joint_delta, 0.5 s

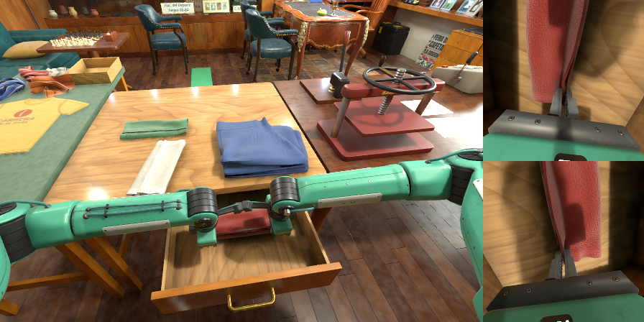R joints 76 43 -104 117 -120 73 -10, 497 -165 681, 17 0 -99, 99 1 17, 6. L joints 67 25 -94 110 56 -84 -2, 495 37 679, 18 1 -98, -98 -1 -18, 7. Torso joints 511. Base. Head -8 42. Camera 138 -13 1308, 73 -10 -67, -14 -99 0

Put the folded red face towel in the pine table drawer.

R498497500495519504493499 L495499501495516499494501 B500500500
